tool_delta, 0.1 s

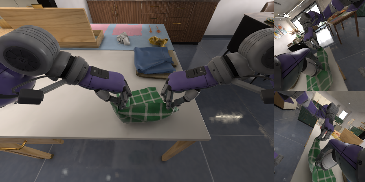R 105 277 178, -13 99 -4, -97 -12 22, 0, tips 15 42 123, 21 52 126, 3 48 124, -12 47 121. L -55 277 176, 13 99 -3, -97 12 -20, 0, tips 13 -61 115, 22 -51 124, 3 -55 124, -13 -51 122. Base. Head 0 50. Camera 1247, 0 77 64, 100 0 0

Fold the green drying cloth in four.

R477509474496497505500t506533482i497474487m502491495 L476493475503496498500t506489492i498515492m501509496r500500500 B500500500 E501499
